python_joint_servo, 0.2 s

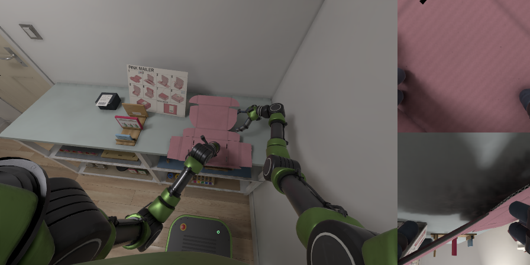R joints 11 39 52 59 -69 161, 711 -153 881, -16 73 -67, -97 -25 -5, 91, tips 0 -55 145, 12 53 147, -12 53 147. L joints -31 -2 109 1 -58 151, 512 4 825, 35 14 -93, 60 -80 11, 116, tips 0 66 146, 12 -66 147, -12 -69 145. Torso joints 590. Base. Head 7 54. Camera 104 7 1586, 58 7 -81, 12 -99 0
right.servo_j([0.184, 0.675, 0.905, 1.022, -1.204, 2.803])
right.gripper.move(0.091)
right.move_thumb(0.000, -0.055, 0.145)
right.move_index(0.012, 0.053, 0.147)
right.move_middle(-0.012, 0.053, 0.147)
left.servo_j([-0.547, -0.028, 1.911, 0.012, -1.007, 2.643])
left.gripper.move(0.116)
left.move_thumb(0.000, 0.066, 0.146)
left.move_index(0.012, -0.066, 0.147)
left.move_middle(-0.012, -0.069, 0.145)
torso.move(0.590)
base.move(0.000, 0.000, 0.000)
head.move(0.121, 0.948)

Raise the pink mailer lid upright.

right.servo_j([0.196, 0.628, 0.978, 1.066, -1.212, 2.775])
right.gripper.move(0.090)
right.move_thumb(0.000, -0.054, 0.145)
left.servo_j([-0.494, 0.052, 1.834, 0.119, -1.144, 2.626])
left.move_thumb(0.000, 0.067, 0.146)
left.move_middle(-0.012, -0.066, 0.147)
head.move(0.118, 0.948)
